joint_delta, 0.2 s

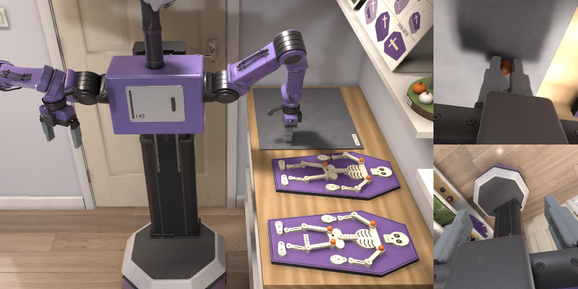R joints 154 73 58 129 76 128 -149, 343 -267 286, 0 0 -100, -38 -93 0, 94. L joints 153 38 -100 137 85 -40 -72, -29 504 26, 0 0 -100, 100 0 0, 14. Torso joints 741. Base. Camera 1558 216 1146, -81 0 -59, 0 100 -1

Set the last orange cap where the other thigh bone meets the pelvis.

R500501499499499500499500 L471441499513452459580486 B500500500
